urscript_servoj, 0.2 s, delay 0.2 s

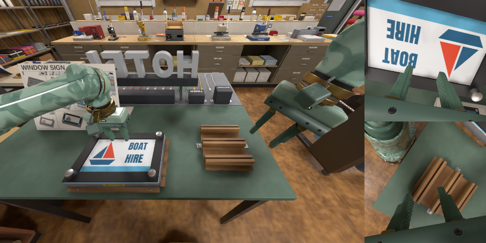R joints 116 64 -81 129 -98 107 -104, 375 -206 213, 0 28 -96, 66 72 21, 42. L joints 93 52 -76 116 131 -124 -74, 456 228 105, 1 1 -100, 1 100 1, 42. Torso joints 262. Base. Head 0 44. Camera 180 0 451, 72 0 -70, 0 -100 0
servoj([2.0244, 1.1243, -1.4095, 2.2503, -1.7109, 1.8619, -1.8232]) # right
rq_move(157) # right
servoj([1.6193, 0.8989, -1.3214, 2.0256, 2.2951, -2.1604, -1.2854]) # left
rq_move(158) # left
set_torso([0.262])
set_base([0.000, 0.000, 0.0000])
set_head([0.0012, 0.7680])

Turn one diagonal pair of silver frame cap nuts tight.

servoj([1.9995, 0.7428, -1.4893, 2.2906, -1.8084, 1.7327, -1.8639]) # right
servoj([1.7396, 0.9721, -1.4736, 1.9885, 2.2607, -2.0329, -0.5112]) # left
set_base([0.000, 0.000, -0.0002])
